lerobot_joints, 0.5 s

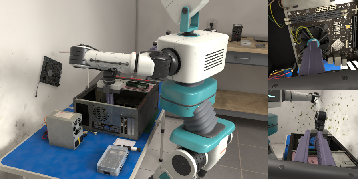R joints 89 61 -105 72 4 93 -105, 446 -224 354, -23 97 0, 97 23 0, 16. L joints 97 40 -116 111 -92 68 4, 411 175 90, 0 0 -100, -91 -41 0, 0. Torso joints 317. Base. Camera -555 1032 739, 63 -68 -38, -73 -68 1
{"right_j1.pos": 88.7, "right_j2.pos": 61.5, "right_j3.pos": -105.0, "right_j4.pos": 71.6, "right_j5.pos": 3.7, "right_j6.pos": 93.3, "right_j7.pos": -105.4, "right_grip.pos": 13, "left_j1.pos": 97.1, "left_j2.pos": 40.3, "left_j3.pos": -116.3, "left_j4.pos": 110.8, "left_j5.pos": -92.4, "left_j6.pos": 67.9, "left_j7.pos": 3.5, "left_grip.pos": 0, "t1.pos": 316.8, "forward.pos": 0.0, "left.pos": 0.0, "turn_left.pos": 0.0}

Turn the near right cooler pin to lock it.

{"right_j1.pos": 88.7, "right_j2.pos": 61.4, "right_j3.pos": -105.0, "right_j4.pos": 71.6, "right_j5.pos": 3.7, "right_j6.pos": 93.3, "right_j7.pos": -105.4, "right_grip.pos": 13, "left_j1.pos": 95.5, "left_j2.pos": 33.4, "left_j3.pos": -114.3, "left_j4.pos": 110.9, "left_j5.pos": -93.2, "left_j6.pos": 68.3, "left_j7.pos": 25.3, "left_grip.pos": 0, "t1.pos": 316.9, "forward.pos": -0.1, "left.pos": 0.0, "turn_left.pos": 0.0}
